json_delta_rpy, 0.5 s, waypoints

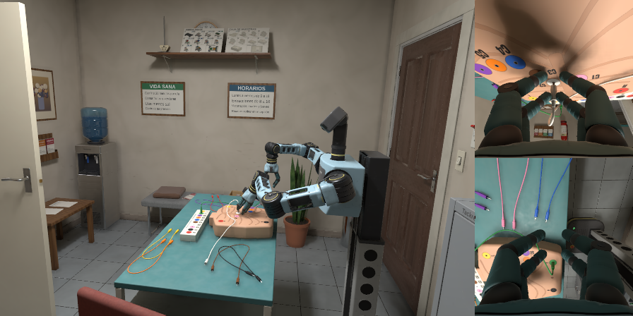R 364 -322 197, 0 -8 -100, -100 0 0, 23, tips 18 -20 131, 19 20 131, -19 20 131, -19 -19 131. L 507 -125 100, 45 -18 -87, 31 95 -3, 16, tips 18 15 131, 19 -17 131, -19 -11 130, -19 11 130. Base. Camera 300 1440 693, 15 -97 -19, -99 -16 2

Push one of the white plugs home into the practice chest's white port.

{"right": {"position": {"x": 1.3, "y": -0.5, "z": -0.5}, "rotation": {"roll": -0.1, "pitch": 0.1, "yaw": 0.0}, "thumb": {"thumb_x": 0.0, "thumb_y": -0.2, "thumb_z": 0.1}, "index": {"index_x": 0.0, "index_y": 0.4, "index_z": -0.2}, "middle": {"middle_x": 0.0, "middle_y": 0.3, "middle_z": 0.1}, "ring": {"ring_x": 0.0, "ring_y": -0.3, "ring_z": -0.2}}, "left": {"position": {"x": 1.2, "y": -0.3, "z": -8.5}, "rotation": {"roll": -0.5, "pitch": 0.1, "yaw": 0.1}, "grip": 0.19, "thumb": {"thumb_x": 0.5, "thumb_y": 6.1, "thumb_z": -0.6}, "index": {"index_x": 0.0, "index_y": 0.1, "index_z": 0.9}, "middle": {"middle_x": 0.0, "middle_y": 16.3, "middle_z": -8.3}, "ring": {"ring_x": 0.0, "ring_y": -15.3, "ring_z": -7.8}}}
